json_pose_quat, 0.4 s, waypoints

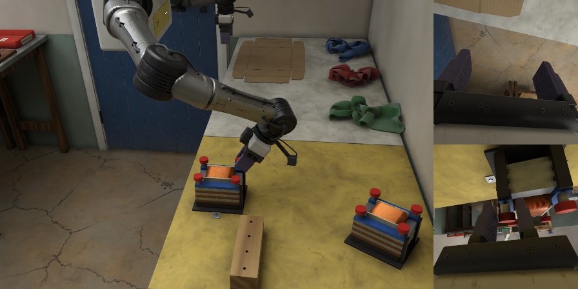R 400 -453 105, -54 2 -84, -4 -100 0, 31. L 263 365 179, 0 0 -100, 0 -100 0, 94. Base. Camera 488 -1437 793, -13 83 -54, 99 13 -4
{"right": {"position": [0.400, -0.453, 0.105], "rotation": [0.005, -0.959, 0.017, 0.282], "gripper": 0.031}, "left": {"position": [0.263, 0.365, 0.179], "rotation": [0.000, 1.000, 0.000, -0.001], "gripper": 0.094}, "base": [0.000, 0.000, 0.000]}

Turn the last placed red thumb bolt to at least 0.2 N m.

{"right": {"position": [0.410, -0.453, 0.132], "rotation": [0.006, -0.966, -0.001, 0.259], "gripper": 0.036}, "left": {"position": [0.263, 0.364, 0.179]}}
